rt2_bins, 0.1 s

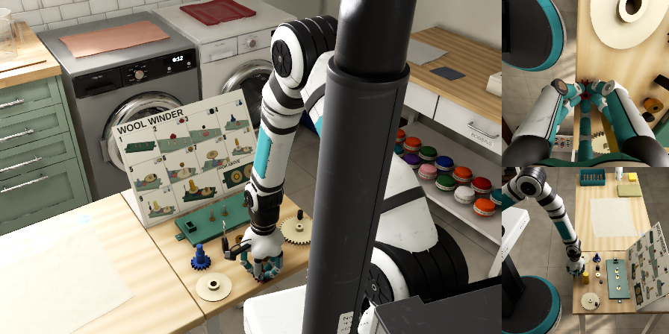R 475 82 26, 0 0 -100, 85 -53 0, 13, tips 0 -15 146, 14 -4 146, 9 12 147, -9 12 146, -15 -4 147. Base. Camera -313 341 960, 77 -23 -59, -28 -96 0

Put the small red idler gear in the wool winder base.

0 128 128 128 128 128 128 255 128 128 128 128 128 128 128 128 128 128 128 128 128 128 128 128 128 128
